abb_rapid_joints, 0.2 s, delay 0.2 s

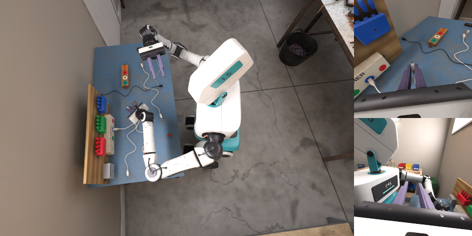R joints 63 37 -18 100 -41 88 -28, 346 -92 1171, -35 92 -15, 93 34 -10, 34. L joints 78 27 -86 106 -140 58 56, 575 -33 846, 64 -43 -64, -56 -83 0, 12. Torso joints 242. Base. Camera 199 414 1949, 4 -35 -94, -100 -9 -2
T_ROB_R: MoveAbsJ [63.1,36.7,-17.5,99.8,-40.7,88.4,-27.9], vmax, fine, tool0;
T_ROB_R: g_MoveTo 34.0;
T_ROB_L: MoveAbsJ [77.9,27.4,-85.9,106.0,-140.3,57.8,55.6], vmax, fine, tool0;
T_ROB_L: g_MoveTo 11.9;
Set_torso [241.9];
Set_base [0.0,0.0,0.0];

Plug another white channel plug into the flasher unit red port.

T_ROB_R: MoveAbsJ [63.0,36.7,-17.5,99.9,-40.7,88.4,-27.9], vmax, fine, tool0;
T_ROB_L: MoveAbsJ [77.4,22.7,-85.6,106.4,-148.5,73.7,72.1], vmax, fine, tool0;
T_ROB_L: g_MoveTo 0.0;
Set_base [0.1,0.0,0.0];
